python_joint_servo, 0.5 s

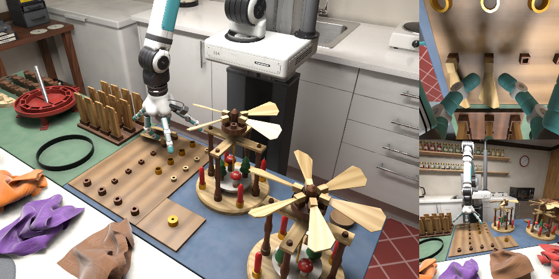R joints 7 29 125 0 24 47, 493 -50 900, 0 0 -100, 59 -81 0, 158, tips 0 -118 127, 112 -36 129, 12 17 147, -72 99 125, -19 -6 147. Torso joints 753. Base. Camera 1142 616 1509, -66 -49 -57, -58 81 -2
arm.servo_j([0.121, 0.514, 2.187, 0.001, 0.422, 0.818])
arm.gripper.move(0.158)
arm.move_thumb(0.000, -0.118, 0.127)
arm.move_index(0.112, -0.036, 0.129)
arm.move_middle(0.012, 0.017, 0.147)
arm.move_ring(-0.072, 0.099, 0.125)
arm.move_little(-0.019, -0.006, 0.147)
torso.move(0.753)
base.move(0.000, 0.000, 0.000)

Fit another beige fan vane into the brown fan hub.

arm.servo_j([0.122, 0.580, 2.173, 0.002, 0.368, 0.816])
arm.move_index(0.112, -0.036, 0.130)
arm.move_middle(0.011, 0.017, 0.147)
arm.move_ring(-0.073, 0.099, 0.125)
